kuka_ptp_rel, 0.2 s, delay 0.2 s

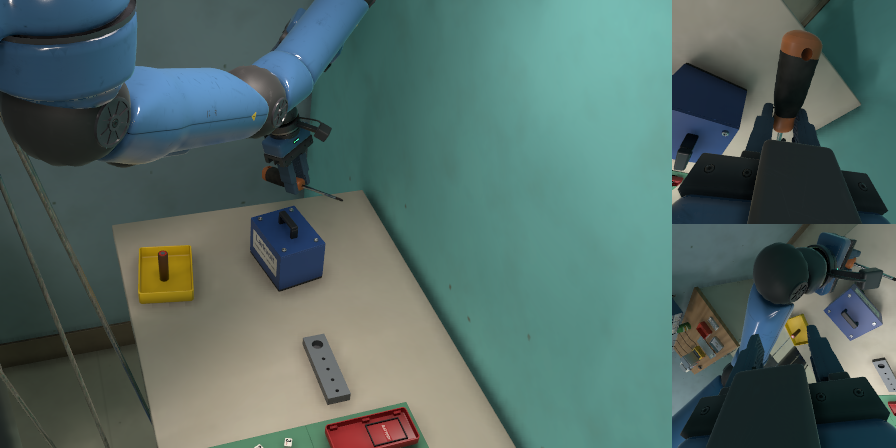R joints -44 58 48 33 -107 -7, 458 303 378, -40 33 -86, 76 -40 -51, 55. L joints 23 10 86 11 -86 101, 517 353 100, 23 -11 -97, 82 56 13, 27. Torso joints 808. Base. Camera 64 -897 1076, 31 71 -63, 94 -34 9

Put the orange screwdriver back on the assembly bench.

R: PTP_REL {A1 -0.01, A2 -0.07, A3 0.18, A4 0.01, A5 -0.07, A6 0.05}
L: PTP_REL {A1 -1.77, A2 3.68, A3 -8.09, A4 -3.23, A5 2.14, A6 17.15}
L: GRIP(1.2)
